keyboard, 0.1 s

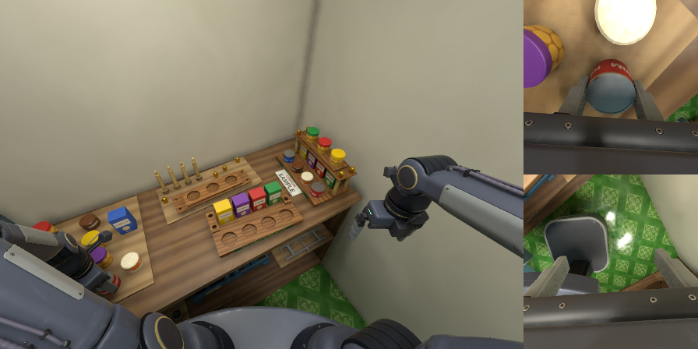R 293 494 255, 0 100 0, 100 0 -1, 110. L -471 684 199, 0 100 0, 86 0 -51, 53. Base. Head 1 46. Camera 726, 0 73 69, 100 0 0

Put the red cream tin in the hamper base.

L> r10 w1 q1 x10
